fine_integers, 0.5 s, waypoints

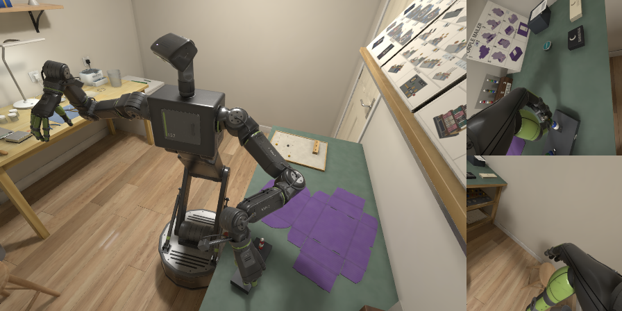R 256 -441 342, 0 0 -100, 100 0 0, 96, tips 15 -12 123, 21 106 124, 4 106 125, -13 107 122, -28 104 102. L 488 365 99, -28 4 -96, -76 -62 19, 3, tips 15 -37 124, 24 -54 125, 6 -56 125, -10 -43 57, -22 -41 51. Base. Camera 850 362 835, -79 -15 -60, -23 97 6
25644,-44055,34170,-22199,-22191,6,9600,1497,-1205,12306,2111,10566,12424,396,10633,12532,-1254,10669,12162,-2815,10436,10223,48754,36530,9938,27196,-13252,-4070,289,1460,-3744,12382,2439,-5432,12519,564,-5633,12487,-1015,-4284,5662,-2160,-4146,5141,0,0,0

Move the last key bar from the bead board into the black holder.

25634,-44071,34167,-22203,-22196,6,9600,1492,-1200,12307,2112,10562,12425,393,10631,12533,-1256,10665,12164,-2816,10434,10224,47921,35817,10252,28132,-14009,-1590,0,1458,-4337,12195,2357,-5152,12423,588,-5162,12270,-1026,-4275,5667,-2160,-4152,5095,2,3,-1
